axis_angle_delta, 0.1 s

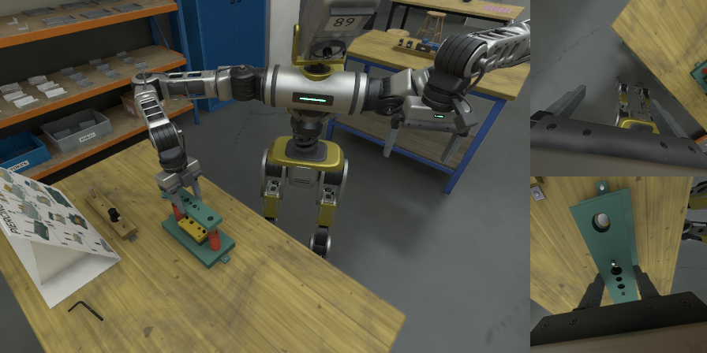R 392 -303 156, 11 20 -97, -86 50 0, 50. L 355 237 389, 0 0 -100, 0 -100 0, 110. Base. Camera 916 4 776, -73 -13 -67, -19 98 1

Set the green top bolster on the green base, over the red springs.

right position: 0.0 0.0 -0.5; rotation: 0.18 -0.96 0.23 0.4; gripper: 3.9
left position: -0.1 0.1 0.0
base: 0.0 0.0 0.0
